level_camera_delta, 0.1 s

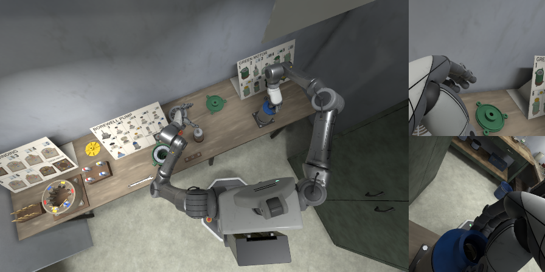R 402 1209 547, -1 100 1, 31 1 -95, 48, tips 13 17 134, 26 81 135, 7 82 135, -11 46 60. L -70 1146 455, 73 64 24, 32 -1 -95, 104, tips 8 15 130, 25 -117 132, 7 -117 133, -12 -118 128. Base. Camera 1436, -1 96 28, 100 1 0

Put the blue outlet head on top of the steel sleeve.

R500499499500528499485t502524495i499488498m500489497r500500500 L500500500t500500499i500500500r500501500
